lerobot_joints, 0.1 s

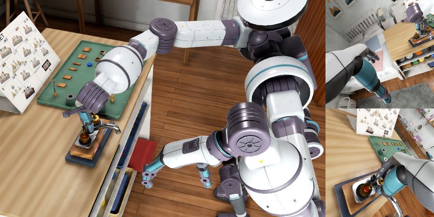R joints 128 -16 -96 52 74 -112 124, 788 260 951, -9 1 -100, 47 -88 -5, 23, tips 21 37 153, 33 79 154, 9 81 154. L joints 15 78 72 104 87 -108 3, 451 679 1229, 1 0 -100, -100 0 -1, 119, tips 21 14 152, 30 -130 154, 6 -130 154. Torso joints 351. Camera 505 1171 1927, 0 -73 -68, -100 -6 6
{"right_j1.pos": 128.2, "right_j2.pos": -16.2, "right_j3.pos": -95.8, "right_j4.pos": 51.9, "right_j5.pos": 73.6, "right_j6.pos": -111.6, "right_j7.pos": 123.7, "right_grip.pos": 19, "right_thumb_x.pos": 21.2, "right_thumb_y.pos": 36.5, "right_thumb_z.pos": 153.0, "right_index_x.pos": 33.5, "right_index_y.pos": 78.9, "right_index_z.pos": 154.4, "right_middle_x.pos": 8.5, "right_middle_y.pos": 81.3, "right_middle_z.pos": 154.3, "left_j1.pos": 15.2, "left_j2.pos": 78.1, "left_j3.pos": 72.0, "left_j4.pos": 104.1, "left_j5.pos": 87.4, "left_j6.pos": -107.6, "left_j7.pos": 3.1, "left_grip.pos": 100, "left_thumb_x.pos": 21.4, "left_thumb_y.pos": 13.5, "left_thumb_z.pos": 151.9, "left_index_x.pos": 29.9, "left_index_y.pos": -129.6, "left_index_z.pos": 153.6, "left_middle_x.pos": 5.8, "left_middle_y.pos": -130.1, "left_middle_z.pos": 154.5, "t1.pos": 350.7}

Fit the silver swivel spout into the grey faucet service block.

{"right_j1.pos": 128.2, "right_j2.pos": -16.2, "right_j3.pos": -95.8, "right_j4.pos": 51.9, "right_j5.pos": 73.7, "right_j6.pos": -111.6, "right_j7.pos": 123.6, "right_grip.pos": 22, "right_thumb_x.pos": 21.1, "right_thumb_y.pos": 34.4, "right_thumb_z.pos": 152.5, "right_index_x.pos": 33.4, "right_index_y.pos": 81.8, "right_index_z.pos": 154.2, "right_middle_x.pos": 8.5, "right_middle_y.pos": 84.2, "right_middle_z.pos": 154.2, "left_j1.pos": 15.2, "left_j2.pos": 78.1, "left_j3.pos": 72.0, "left_j4.pos": 104.1, "left_j5.pos": 87.4, "left_j6.pos": -107.6, "left_j7.pos": 3.1, "left_grip.pos": 100, "left_thumb_x.pos": 21.4, "left_thumb_y.pos": 13.5, "left_thumb_z.pos": 151.9, "left_index_x.pos": 29.9, "left_index_y.pos": -129.6, "left_index_z.pos": 153.6, "left_middle_x.pos": 5.8, "left_middle_y.pos": -130.1, "left_middle_z.pos": 154.5, "t1.pos": 350.7}
